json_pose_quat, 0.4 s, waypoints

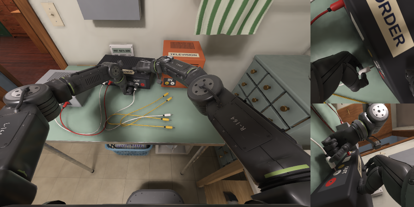R 716 94 103, 50 37 -78, 0 90 43, 12, tips 11 23 89, 14 58 91, 5 37 62, -8 34 55, -18 33 50. L 651 110 34, 18 -84 -52, -8 -54 84, 3, tips 14 -27 90, 15 -48 91, 5 -38 52, -9 -36 47, -18 -35 43. Base. Head 0 50. Camera 128 1 529, 64 0 -77, 0 -100 0
{"right": {"position": [0.716, 0.094, 0.103], "rotation": [0.255, 0.056, 0.941, 0.213], "gripper": 0.012, "thumb": [0.011, 0.023, 0.089], "index": [0.014, 0.058, 0.091], "middle": [0.005, 0.037, 0.062], "ring": [-0.008, 0.034, 0.055], "little": [-0.018, 0.033, 0.050]}, "left": {"position": [0.651, 0.110, 0.034], "rotation": [0.482, 0.871, 0.010, 0.099], "gripper": 0.003, "thumb": [0.014, -0.027, 0.090], "index": [0.015, -0.048, 0.091], "middle": [0.005, -0.038, 0.052], "ring": [-0.009, -0.036, 0.047], "little": [-0.018, -0.035, 0.043]}, "base": [0.000, 0.000, 0.000], "head": [-0.002, 0.873]}

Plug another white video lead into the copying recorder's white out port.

{"right": {"position": [0.715, 0.094, 0.094], "rotation": [0.252, 0.061, 0.940, 0.222], "gripper": 0.021, "thumb": [0.024, 0.013, 0.089], "ring": [-0.008, 0.033, 0.055], "little": [-0.017, 0.033, 0.049]}, "left": {"position": [0.662, 0.109, 0.034], "rotation": [0.480, 0.872, 0.012, 0.101], "gripper": 0.000, "thumb": [0.015, -0.036, 0.086], "index": [0.017, -0.040, 0.087]}, "head": [0.000, 0.872]}
